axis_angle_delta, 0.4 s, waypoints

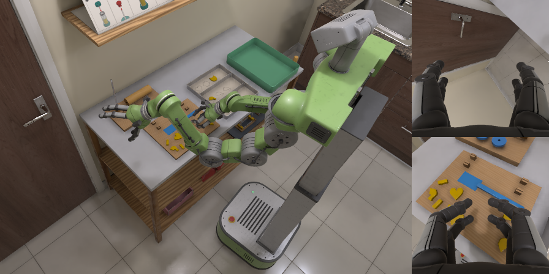R 513 92 938, 60 30 -74, 45 -89 0, 27, tips 18 -22 146, 18 22 147, -18 22 147, -18 -22 146. L 591 493 1218, 66 38 -65, -58 -29 -76, 126, tips 18 74 147, 18 -74 147, -18 -74 147, -18 74 147. Base. Camera -69 919 2190, 31 -50 -81, -78 -62 8

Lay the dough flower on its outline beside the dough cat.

right position: -2.8 6.0 -1.5; rotation: 0.09 -0.01 1.00 4.8; gripper: 2.8; thumb: 0.0 0.0 0.0; index: 0.0 0.0 0.0; middle: 0.0 0.0 0.0; ring: 0.0 0.0 0.1
left position: 0.0 0.0 0.0
base: 0.0 0.0 0.0
